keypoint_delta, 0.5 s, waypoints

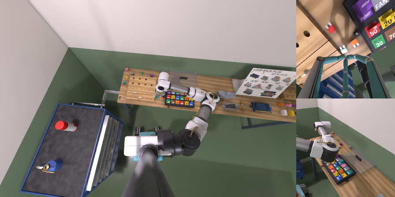R 84 1031 419, -12 98 -13, 29 -9 -95, 5, tips 0 -9 199, 8 5 200, -8 4 200. Base. Camera 1093, 0 93 36, 100 0 0

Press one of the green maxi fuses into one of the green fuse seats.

R500539501501499495499500503t500500500i500500500m500500500 B500500500
